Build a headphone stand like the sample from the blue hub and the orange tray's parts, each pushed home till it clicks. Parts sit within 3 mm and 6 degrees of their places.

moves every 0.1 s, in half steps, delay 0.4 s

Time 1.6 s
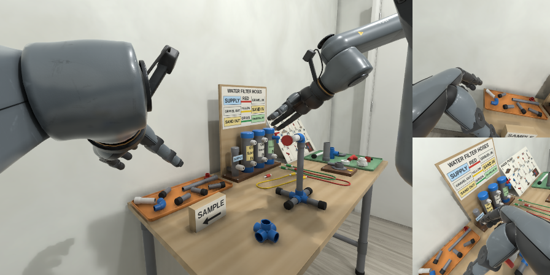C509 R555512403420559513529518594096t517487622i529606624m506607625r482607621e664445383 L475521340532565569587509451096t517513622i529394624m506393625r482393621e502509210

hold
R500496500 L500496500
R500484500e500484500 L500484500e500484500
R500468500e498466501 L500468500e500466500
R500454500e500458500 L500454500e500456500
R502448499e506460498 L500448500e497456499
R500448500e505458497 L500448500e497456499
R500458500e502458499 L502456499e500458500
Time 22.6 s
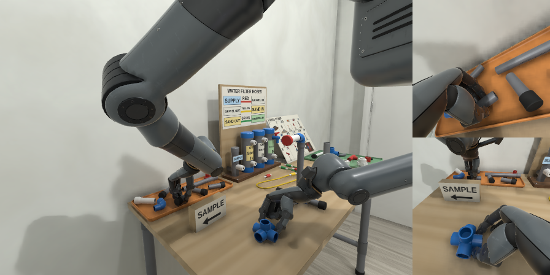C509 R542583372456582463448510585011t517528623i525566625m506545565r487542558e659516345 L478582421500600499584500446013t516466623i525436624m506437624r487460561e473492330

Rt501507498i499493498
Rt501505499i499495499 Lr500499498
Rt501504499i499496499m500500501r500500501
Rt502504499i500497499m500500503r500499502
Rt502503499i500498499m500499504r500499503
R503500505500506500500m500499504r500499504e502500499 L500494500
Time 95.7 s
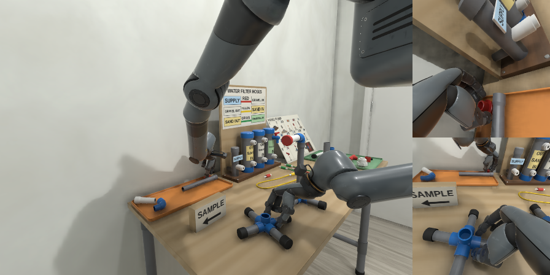C509 R546581378454587481476509597012t517526623i525564625m506544568r487542560e657521333 L502580475482597516472510405030t517476624i526430624m506430624r487460567e502488371

Rt501504500r500500499 Lt500494500i500504500
Lm500504500
Lt500495500i500504500m500504500
Rt500503499i500497499r500500501 Lt500496500i500504500m500504500
Rt500502499i500498499m500500501 Lt500496500i500504500m500504500
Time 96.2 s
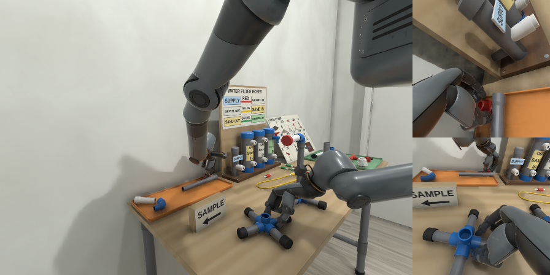C509 R546581378454587481476509597011t517526623i525564625m506544569r487541562e657521333 L501580475481597516472510405024t517473624i525432624m506433624r487460567e502488371

Rr500500502 Lt500501500i500504500m500499500
Rt501503500m500500502 Li500504500m500499500
Rt501507499i500494499m500500501 Li500504501
Rt501511498i499490497m500500498r500500499 Li500504500
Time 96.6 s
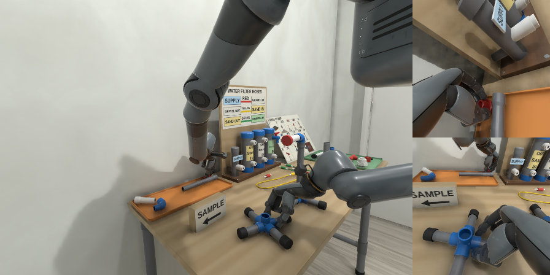C509 R546581378454587481476509597012t516526623i525565625m506544570r487541562e657521333 L501580475481597516472510405016t517469624i525437624m506436625r487460567e502488371

Rt501512497i499488497m500500497r500500497 Li499506500
Rt501509498i499491498m500500497 Lt500499500i499507500
Rt501507498i499493498m500500497r500500497 Lt500497499i500502499m500501499
Rt501505499i499495499m500500497r500501498 Lt500492498i500502498m500503499r500500498
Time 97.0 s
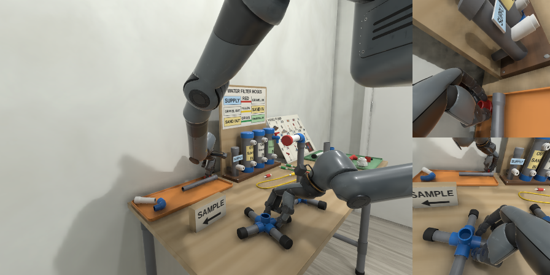C509 R546581378454587481476509597010t516527623i525564625m506544570r487541563e657521333 L501580475481597516472510405016t517470624i525441625m506435625r487460567e502488371

Rt501504499i499496499m500501499r500501499 Lt501488497i500502498m500504499r500500497
Rt501503499i500497499m500500501r500500501 Lt501490497
Rt501502500i500497499m500500503r500500502 Lt501491497i500505498m500505498r500500497
Ri500498499m500500503r500499503 Lt501491498r500500497
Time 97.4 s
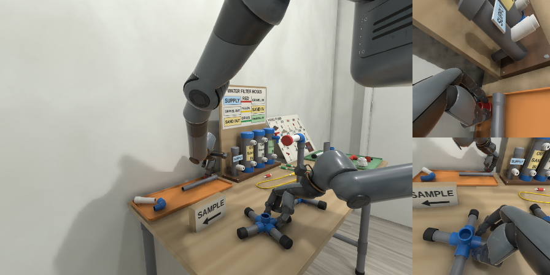C509 R546581378454587481476509597011t516526623i525564625m506544566r487542559e657521333 L502580475481597516472510405013t517469623i524444624m506436624r487460566e502488371

Rt501503500m500500503r500499503 Lm500506498r500500497
Rt501504499i500497499 Lr500500497
Rt501505499i500495499r500500501
Rt501507498i499493498m500500499r500501499 L500498500t501491497i500503499r500499497
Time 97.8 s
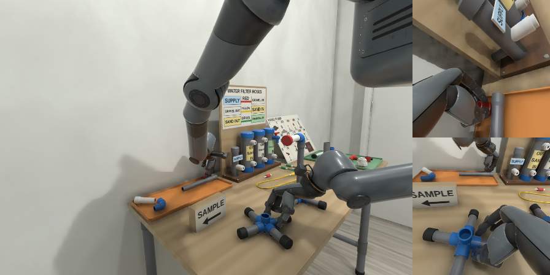C509 R546581378454587481476509597012t517526624i525564625m506544568r487541560e657521333 L502580475481597516472510405010t517467623i524444624m506436624r487460562e502488371

Rt501508498i499492498m500500497r500501498 L500494500
Rr500500497 L503486501
Rm500500497r500500497 L504478499t501490497i500504499m500507497r500499498
Rm500500497 L503476498
